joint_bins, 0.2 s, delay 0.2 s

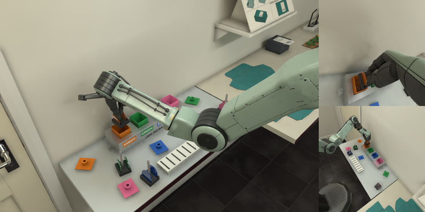R joints -21 34 75 -37 -90 60, 742 126 177, 4 -5 -100, 70 -72 6, 0, tips 20 49 148, 31 65 150, 8 60 148, -14 50 73. Torso joints 775. Base. Camera 34 570 843, 57 -54 -62, -71 -70 -4

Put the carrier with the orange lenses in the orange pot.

128 129 129 128 126 127 0 128 128 128 128 128 128 128 128 128 128 128 128 128 128 128 128
